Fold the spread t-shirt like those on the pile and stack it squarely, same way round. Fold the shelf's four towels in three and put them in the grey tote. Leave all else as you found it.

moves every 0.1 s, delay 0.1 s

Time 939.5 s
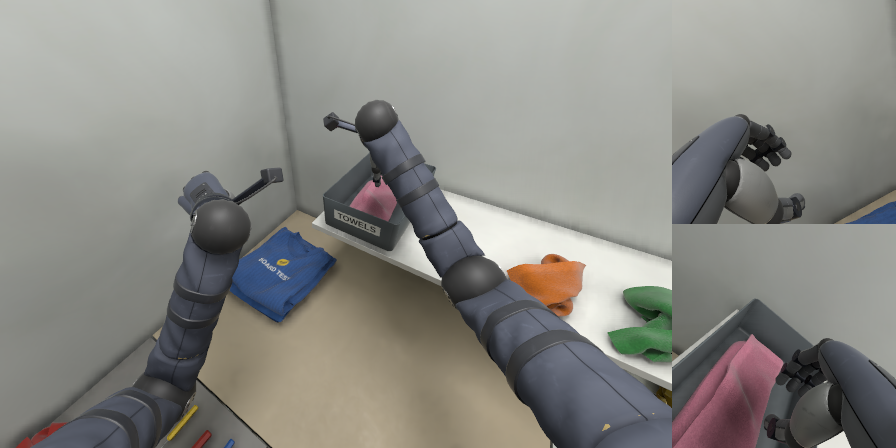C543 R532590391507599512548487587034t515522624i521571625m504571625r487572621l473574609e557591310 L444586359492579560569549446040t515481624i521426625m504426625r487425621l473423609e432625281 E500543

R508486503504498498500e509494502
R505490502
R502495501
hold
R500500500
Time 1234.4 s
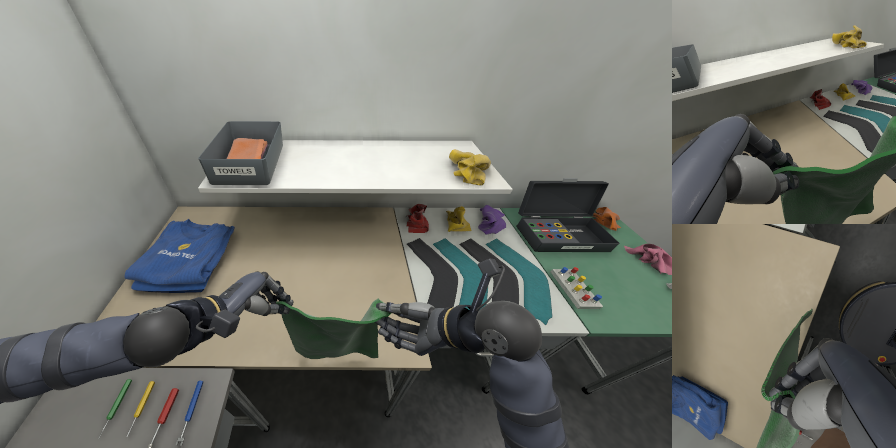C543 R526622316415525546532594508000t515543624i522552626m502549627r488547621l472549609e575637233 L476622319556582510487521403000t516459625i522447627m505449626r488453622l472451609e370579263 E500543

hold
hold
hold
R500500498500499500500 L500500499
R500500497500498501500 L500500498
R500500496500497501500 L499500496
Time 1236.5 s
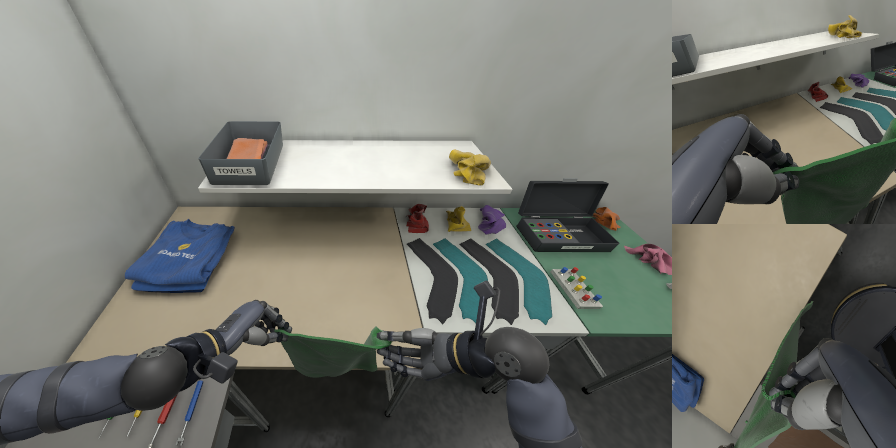C543 R526632306406520528525596515000t515543624i522552626m502549627r488547621l472549609e580635218 L475632309556582510487521403000t516459625i522447627m505449626r488453622l472451609e369583256 E500543

R500516499499504498500 L500516500
R500516499499505498500 L500516500
R500514499499505498500 L500515499
R500512499499504498500 L500512499
R500509499499503499500 L500509500
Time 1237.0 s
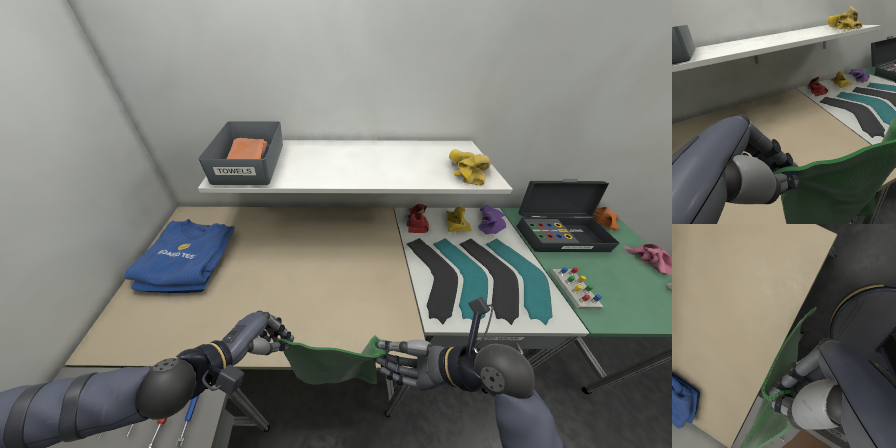C543 R526641305409523534529595513000t515543624i522552626m502549627r488547621l472549609e577634211 L475641309556582510487521403000t516459625i522447627m505449626r488453622l472451609e371587255 E500543

R500506500500502499500 L500506501501501501500
R500504500 L500503500
L500501500500500500500
hold
hold
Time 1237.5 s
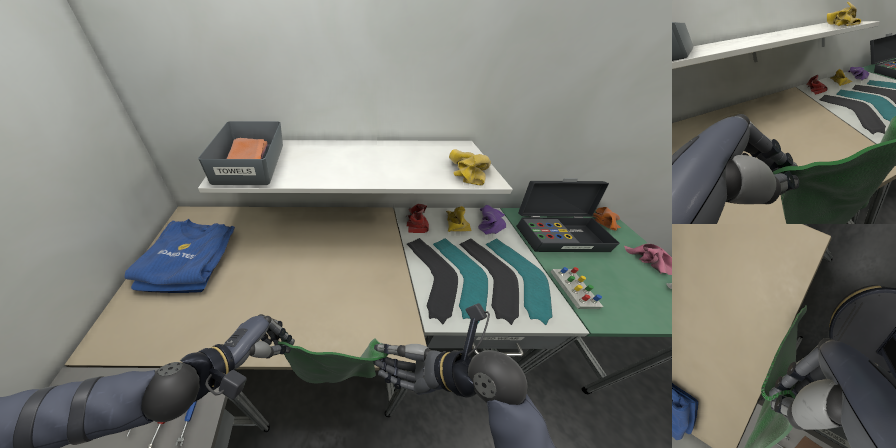C543 R526644305410525537531594511000t515543624i522552626m502549627r488547621l472549609e576633209 L475644309555583510486521403000t516459625i522447627m505449626r488453622l472451609e371589255 E500543

hold
hold
hold
hold
hold
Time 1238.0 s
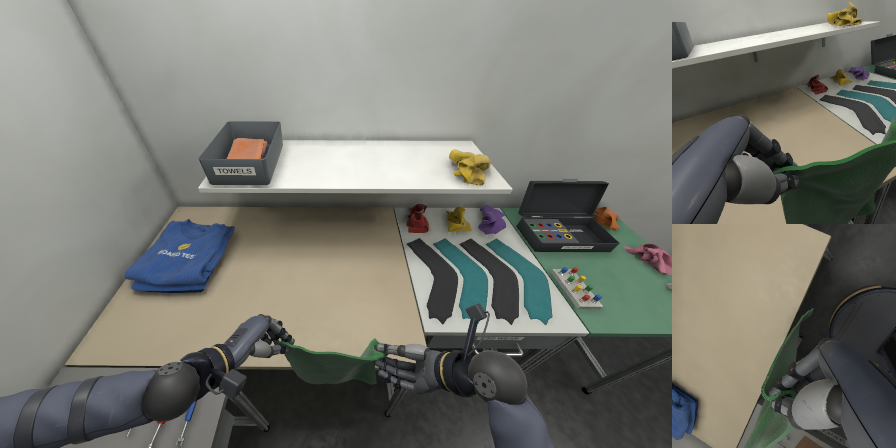C543 R526644305410525537531594511000t515543624i522552626m502549627r488547621l472549609e576633209 L475644309555583510487521403000t516459625i522447627m505449626r488453622l472451609e371589255 E500543

hold
hold
hold
hold
hold
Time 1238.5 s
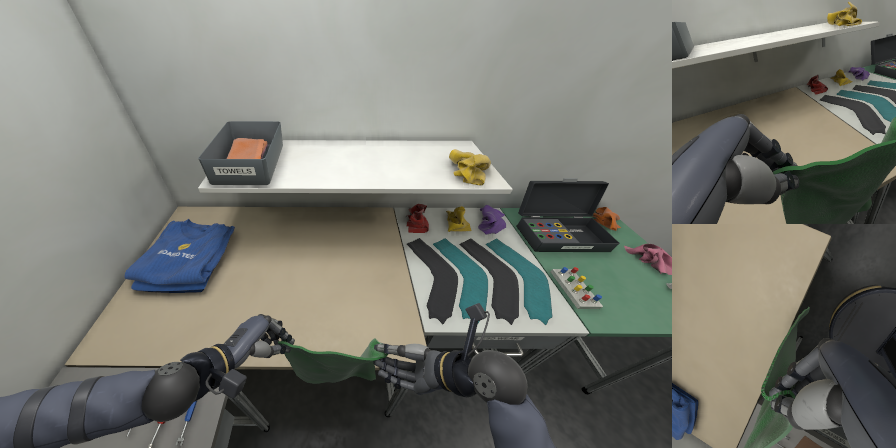C543 R526644305410525537531594511000t515543624i522552626m502549627r488547621l472549609e576633209 L475644309555583510487521403000t516459625i522447627m505449626r488453622l472451609e371589255 E500543

hold
hold
hold
hold
hold
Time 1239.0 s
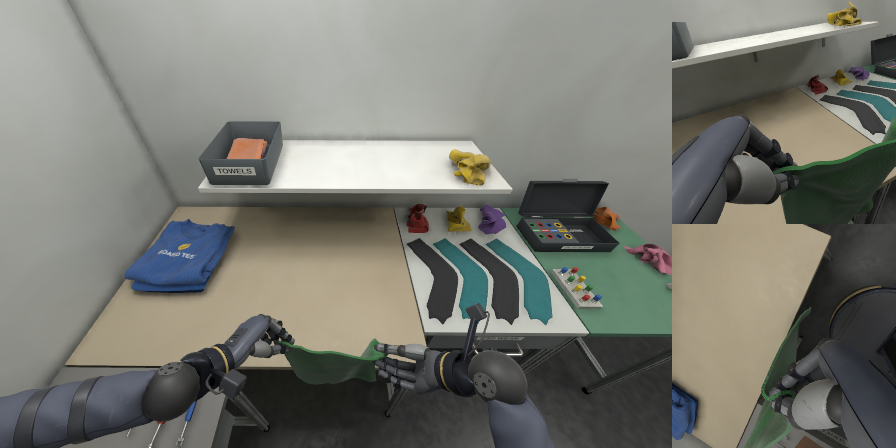C543 R526644305410525537531594511000t515543624i522552626m502549627r488547621l472549609e576633209 L475644309555583510487521403000t516459625i522447627m505449626r488453622l472451609e371589255 E500543

hold
hold
L500501499
R500503500e501504500 L500504499e500502503
R500509500e501509500 L500509500e500507503
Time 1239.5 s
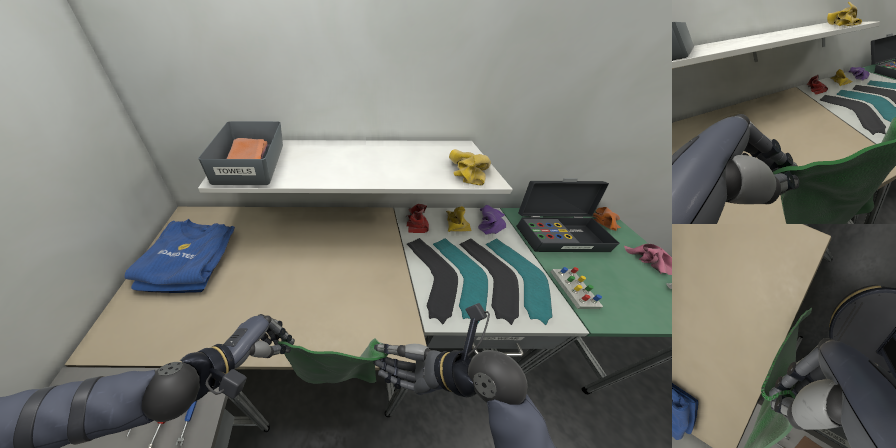C543 R526644305410525537531594511000t515543624i522552626m502549627r488547621l472549609e576633209 L475644309555583510487521403000t516459625i522447627m505449626r488453622l472451609e371589255 E500543

R500515500e500516500 L500514501e500514501
R500520500e500520500 L500519500e500520500
R500524500e500522499 L500524500e501523500
R500526500e500521498 L500527500e501525499
R500524500e500521499 L500524500e501523500
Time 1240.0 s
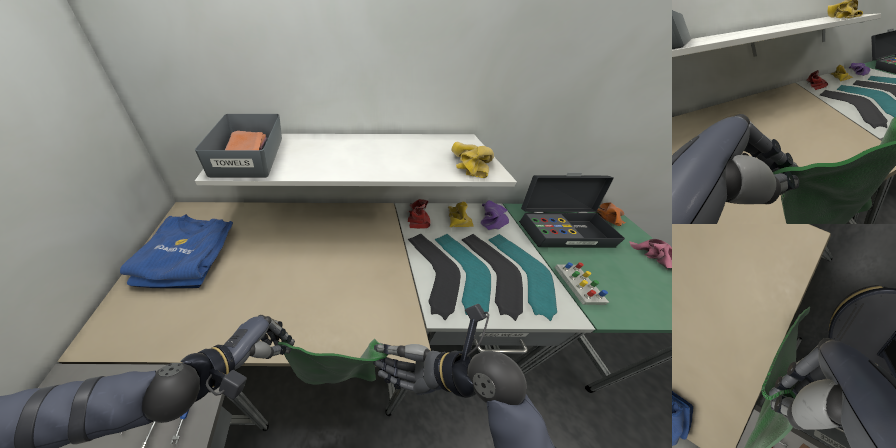C543 R526645305410525537531594511000t515543624i522552626m502549627r488547621l472549609e576633209 L475645309555583511487521403000t516459625i522447627m505449626r488453622l472451609e371589255 E500543

R500523500e500521499 L500522500e500522500
R500520500e500521500 L500520500e500520500
R500520500e500521500 L500520500e500520500
R500520500e500521500 L500520500e500521500
R500521500e500521500 L500521500e500521500
